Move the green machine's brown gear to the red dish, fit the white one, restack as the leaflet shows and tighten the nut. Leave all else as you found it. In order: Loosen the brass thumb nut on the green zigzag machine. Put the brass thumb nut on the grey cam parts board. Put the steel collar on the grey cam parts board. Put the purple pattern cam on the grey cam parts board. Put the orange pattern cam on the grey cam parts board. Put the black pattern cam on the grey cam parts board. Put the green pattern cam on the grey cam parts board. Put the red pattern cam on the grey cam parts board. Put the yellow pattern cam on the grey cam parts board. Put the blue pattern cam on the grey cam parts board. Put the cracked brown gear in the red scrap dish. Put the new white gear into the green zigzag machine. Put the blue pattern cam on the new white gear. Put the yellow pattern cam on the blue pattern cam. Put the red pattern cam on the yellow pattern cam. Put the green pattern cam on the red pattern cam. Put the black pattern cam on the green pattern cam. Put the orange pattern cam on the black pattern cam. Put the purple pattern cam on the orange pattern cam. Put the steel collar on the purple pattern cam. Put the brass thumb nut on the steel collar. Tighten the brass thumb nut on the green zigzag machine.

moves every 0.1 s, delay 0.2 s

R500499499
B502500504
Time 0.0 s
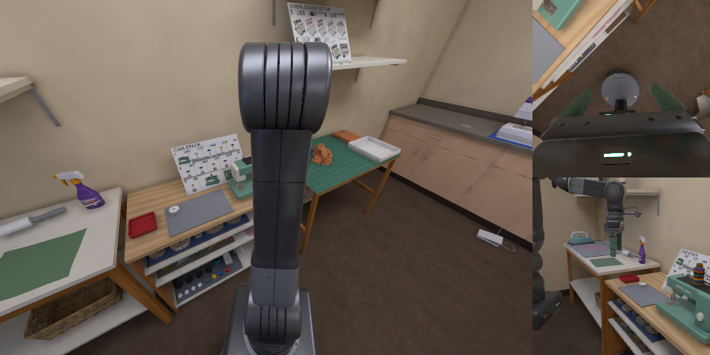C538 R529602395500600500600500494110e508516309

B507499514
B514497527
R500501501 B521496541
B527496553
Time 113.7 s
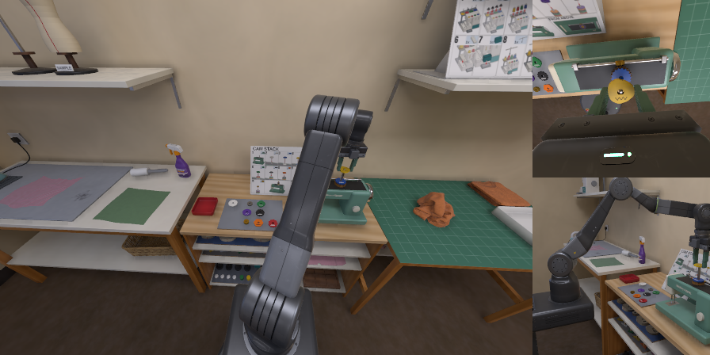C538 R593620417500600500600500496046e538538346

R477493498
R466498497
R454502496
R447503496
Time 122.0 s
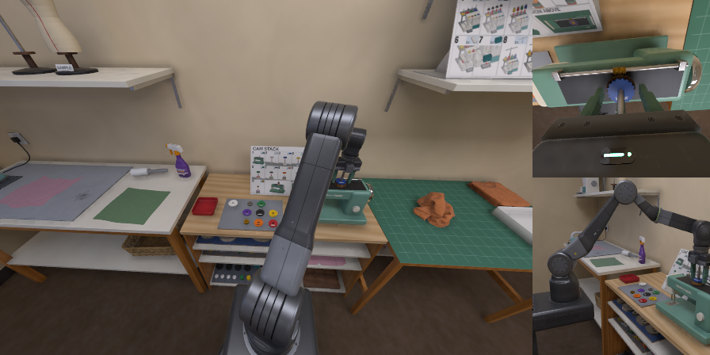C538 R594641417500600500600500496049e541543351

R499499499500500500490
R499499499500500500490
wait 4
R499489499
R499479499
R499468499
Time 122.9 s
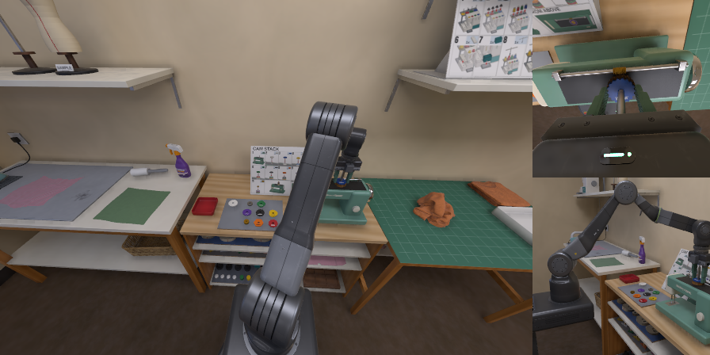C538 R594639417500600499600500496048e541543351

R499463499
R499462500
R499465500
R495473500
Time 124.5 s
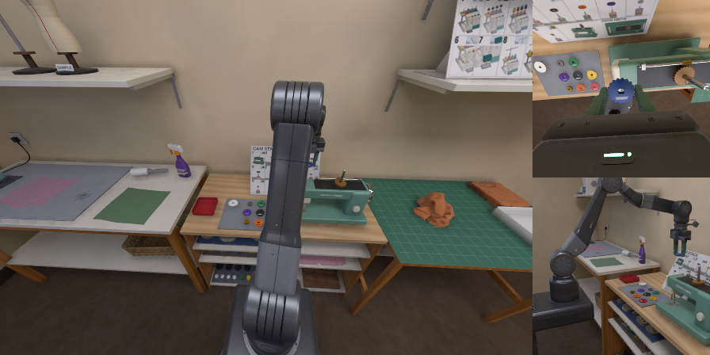C538 R548621424500600499600500496048e519531343

R448518507
R454528507
R460537505
R471545503
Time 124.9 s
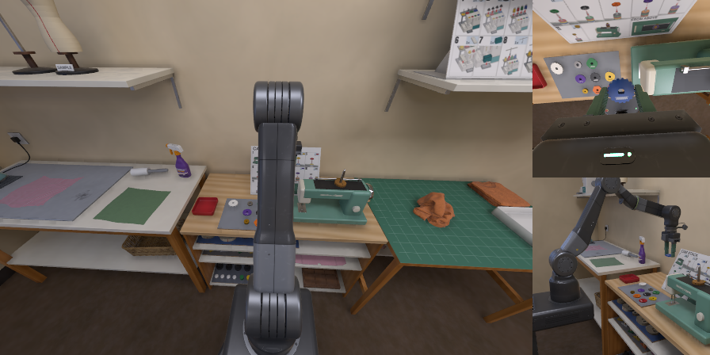C538 R523630428500600499600500496048e507532346

R480550502
R490553501
R496555499501500500506
R499555499
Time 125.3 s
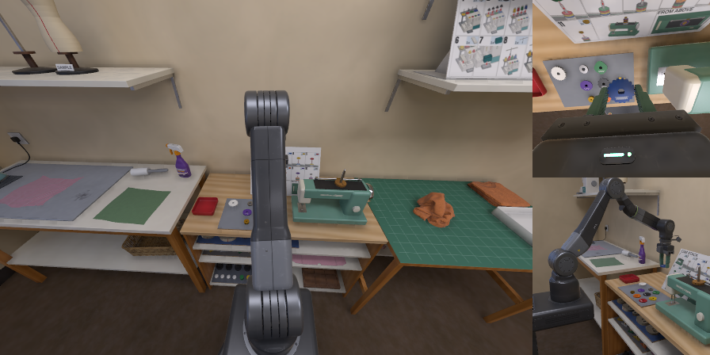C538 R514648429500600499600500496048e503537352

R500555499
R501555499
R501554499
R500547499
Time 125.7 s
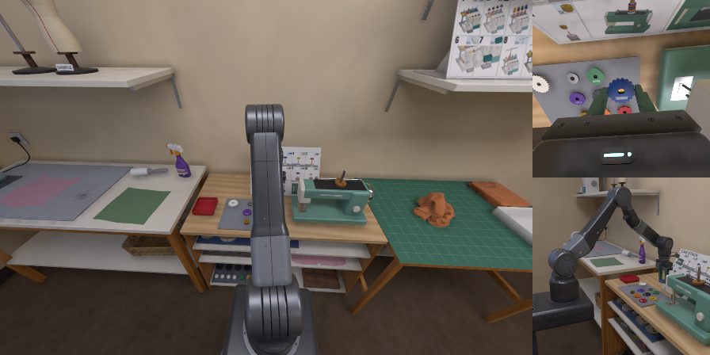C538 R514676429500600500600500496048e502551366

R500537499
R500524499
R500515499
R500507499
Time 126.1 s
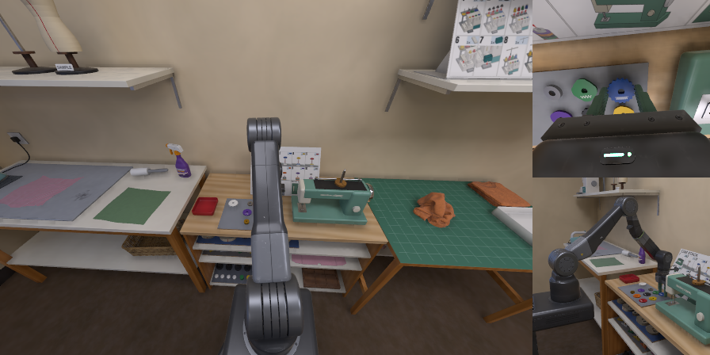C538 R514692429500600500600500495049e501559372

hold
hold
R500500500500500500514
hold
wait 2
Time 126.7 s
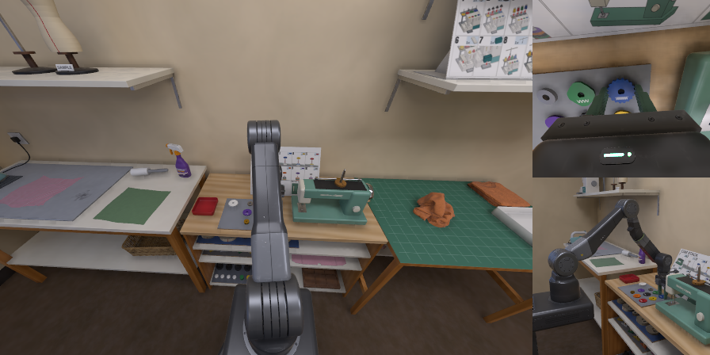C538 R514694429500600500600500496049e501562374

hold
hold
R501494498500500500505
R501485499
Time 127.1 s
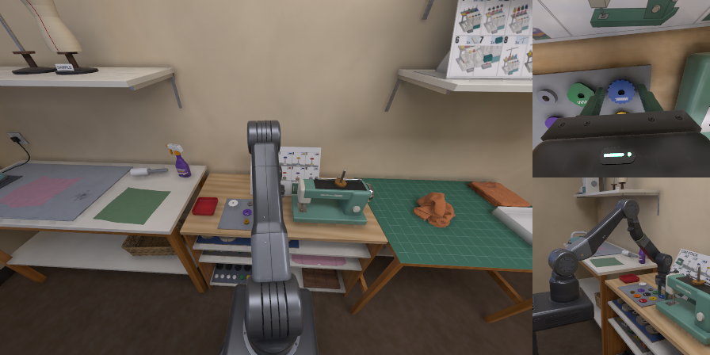C538 R514695429500600500600500496063e501562374

R500472499
R500458499
R500449499
R500445499
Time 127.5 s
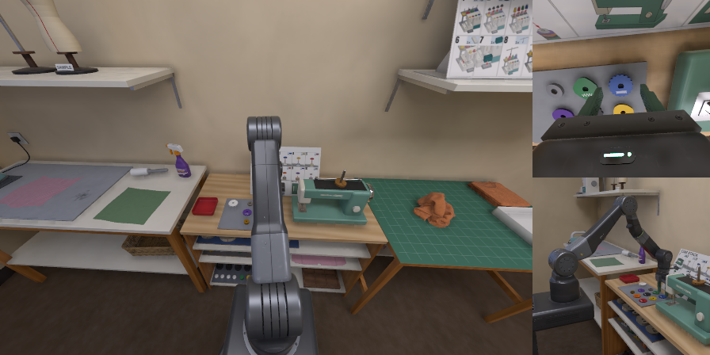C538 R514686429500600500600500496068e501558371

R500445500
R500445500
R501445499
R503445498
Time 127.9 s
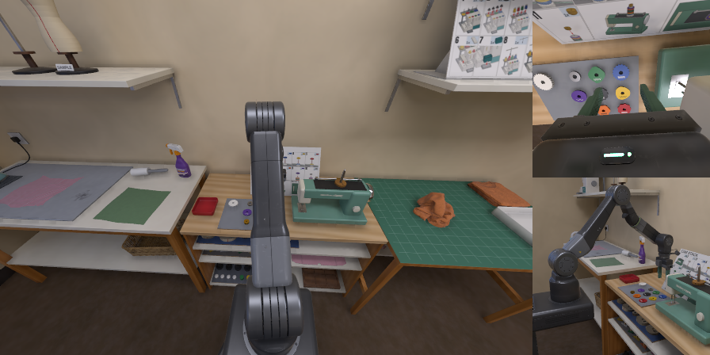C538 R514663429500600500600500496068e502545361

R509446498
R518449497
R527454495
R537461493
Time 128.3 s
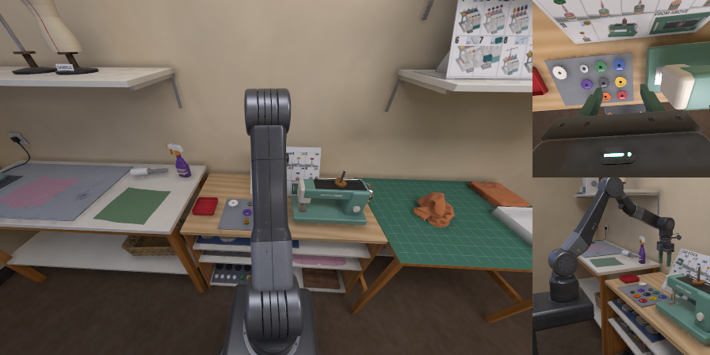C538 R516639429500600500600500496068e504536350

R544470493
R549479492
R552485491
R553489491
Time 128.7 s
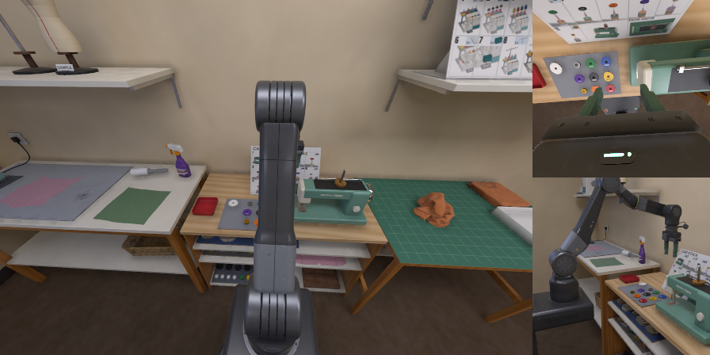C538 R533624427500600500600500496068e510531344

R554491490
R554492491
R553492491
R553493491
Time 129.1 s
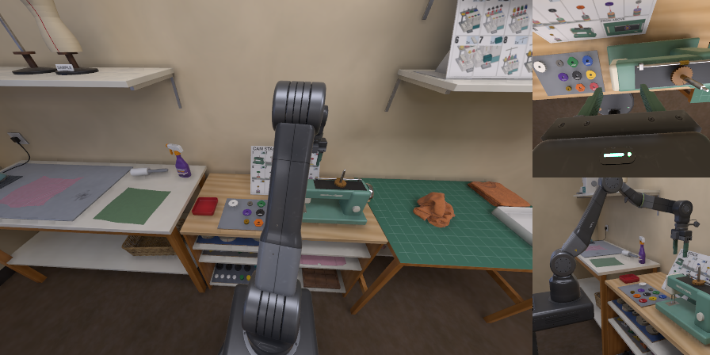C538 R559619423500600500600500496068e522532343

R553493490
R552494490
R545497492
R535499494
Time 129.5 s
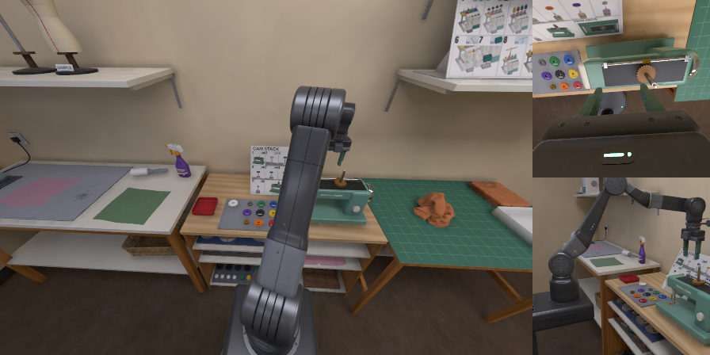C538 R582617419500600500600500496068e533535344

R522503495
R511507497
R504508499
R500504499
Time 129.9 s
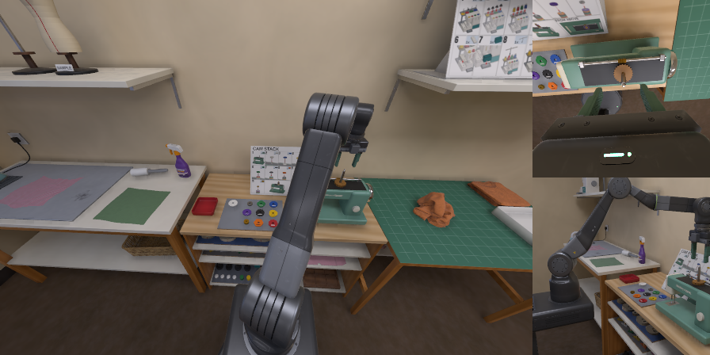C538 R593618417500600500600500496068e538538346

hold
hold
hold
R499508500
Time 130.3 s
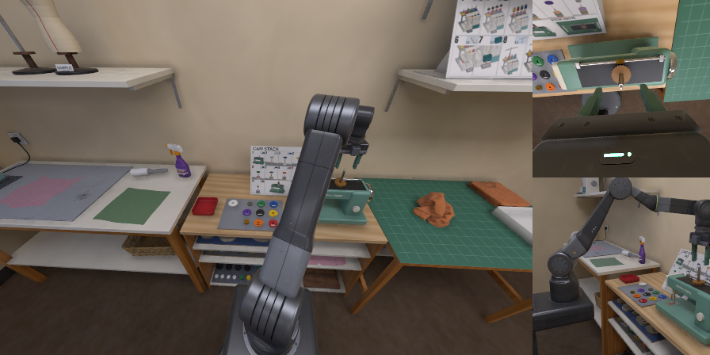C538 R594619417500600500600500496068e539538346

R499518500
R499530499
R499537499
R499537499
R499531499
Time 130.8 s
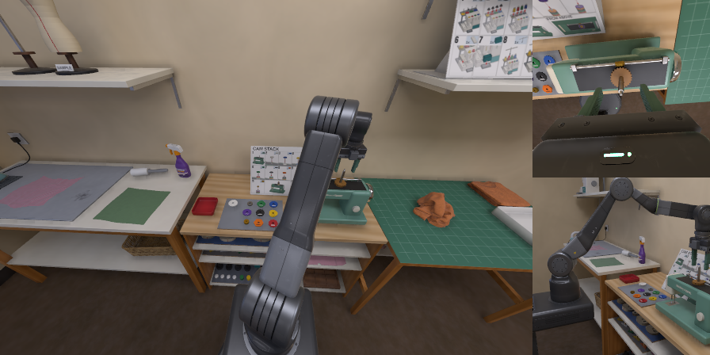C538 R594627417500600500600500496068e539540348

R499521499
R499511499
R499504499
R499501499
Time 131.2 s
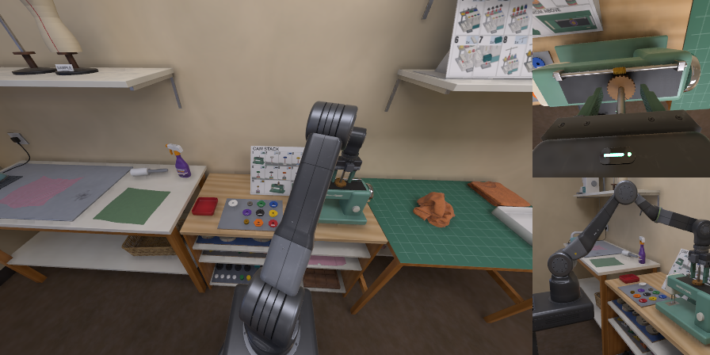C538 R594641417500600500600500496068e541544351

hold
R499499499500501500460
R499499499500501500460
R499499499500500500460
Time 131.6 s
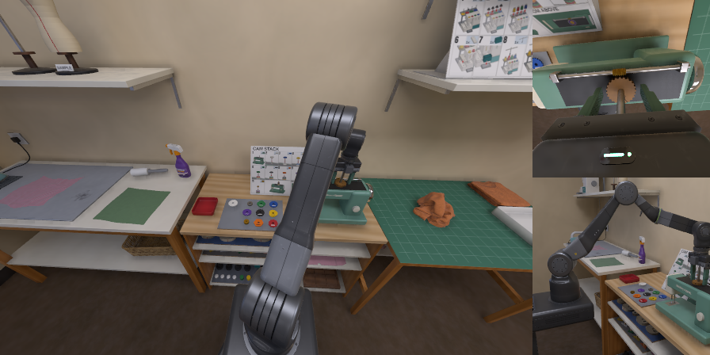C538 R594642417500600500600500495068e542544352

hold
R499499499501500500460
R499499499501500500490
R499499499500500500490
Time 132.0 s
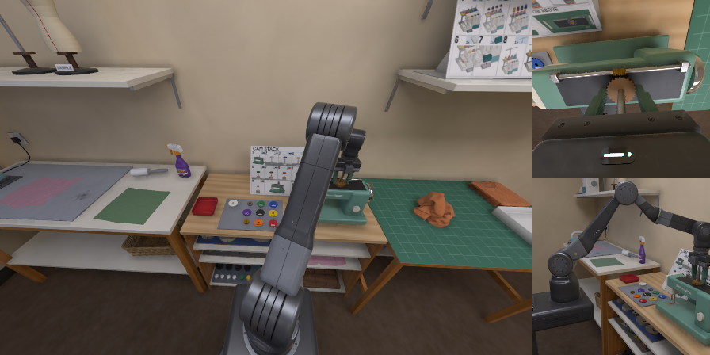C538 R594642417500600500600500495053e542544351

R499499499500500500490
hold
hold
hold
hold
